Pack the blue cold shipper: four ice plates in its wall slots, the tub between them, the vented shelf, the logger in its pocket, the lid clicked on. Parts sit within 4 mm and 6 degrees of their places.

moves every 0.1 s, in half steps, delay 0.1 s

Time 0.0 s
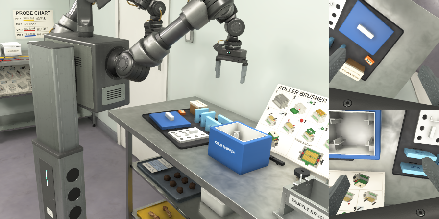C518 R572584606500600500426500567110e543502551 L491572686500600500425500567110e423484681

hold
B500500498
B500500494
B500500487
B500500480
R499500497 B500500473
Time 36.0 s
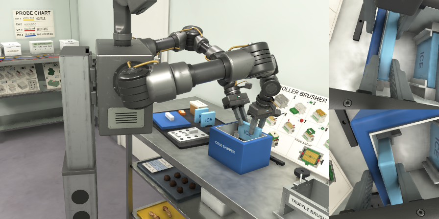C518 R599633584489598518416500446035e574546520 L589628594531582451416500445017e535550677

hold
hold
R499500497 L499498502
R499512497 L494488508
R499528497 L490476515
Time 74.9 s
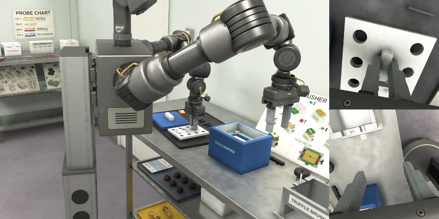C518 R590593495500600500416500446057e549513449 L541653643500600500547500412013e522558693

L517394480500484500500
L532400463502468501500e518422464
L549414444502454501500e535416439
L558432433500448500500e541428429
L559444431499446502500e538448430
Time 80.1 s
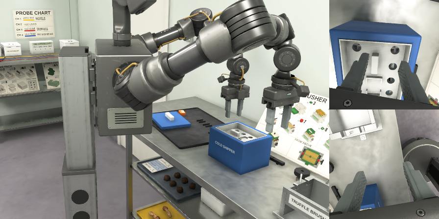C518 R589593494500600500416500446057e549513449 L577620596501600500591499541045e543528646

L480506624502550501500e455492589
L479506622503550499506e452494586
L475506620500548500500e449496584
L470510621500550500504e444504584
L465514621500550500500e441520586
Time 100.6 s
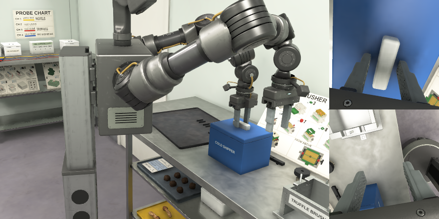C518 R590593494500600500416500446057e549513449 L583624580501600500584500554040e548533627

L493430501e479450496
L482426504501498503500
L467432508
L450444510500500500500e468444528
L434456516e464444536
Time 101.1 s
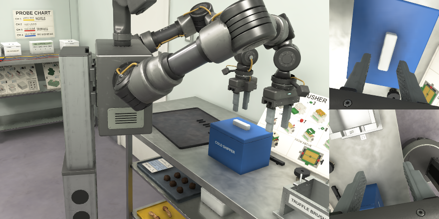C518 R590593494500600500416500446057e549513449 L579606580500600500584500555040e542521628

L425466516e468458540
L426470514
L440476512
L457482510
L478490504
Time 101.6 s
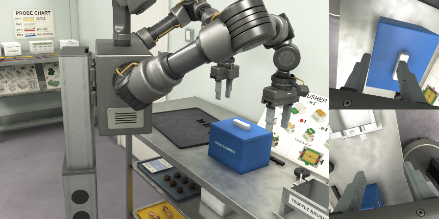C518 R589593495500600500416500446057e549513449 L562596584501600500584499554040e535510639

hold
hold
L500502500
hold
hold
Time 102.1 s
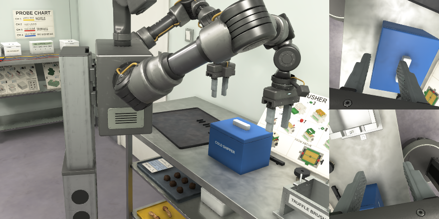C518 R590593494500600500416500446057e549513449 L559595585500600500584500554040e534510640

hold
hold
hold
hold
hold
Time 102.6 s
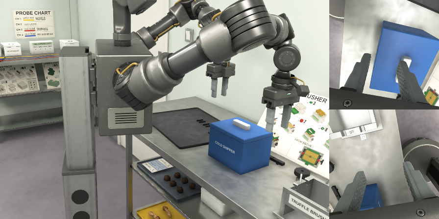C518 R590593495500600500416500446057e549513449 L559595585500600500584500554040e534510640

hold
hold
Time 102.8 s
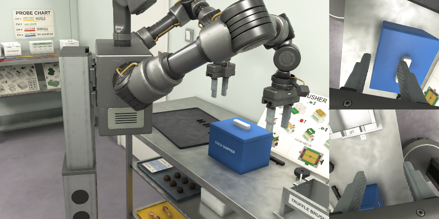C518 R590593494500600500416500446057e549513449 L559595585500600500584500554040e534510640

hold
hold
hold
hold
hold
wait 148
done
